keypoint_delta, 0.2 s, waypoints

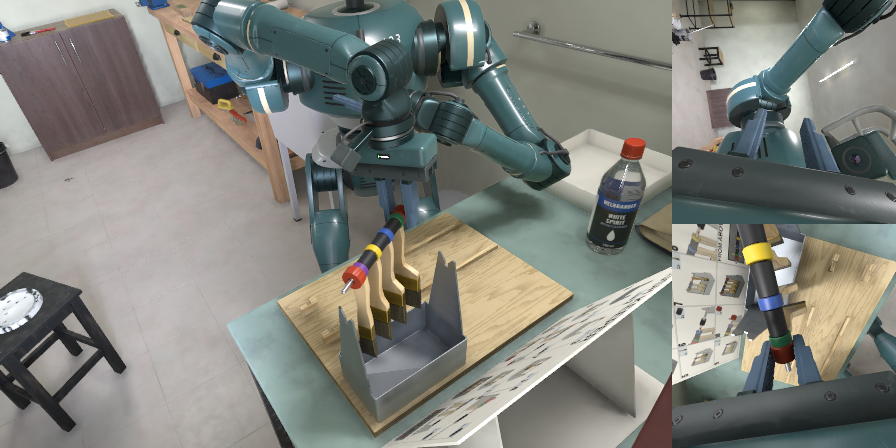R 43 404 533, 7 99 -9, -86 10 50, 23. L -25 311 821, -83 -23 51, 34 -93 13, 41. Base. Camera 1433, -8 61 79, 99 13 0

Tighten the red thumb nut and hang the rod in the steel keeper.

R517501488479502503521498485 L500500500 B500500500
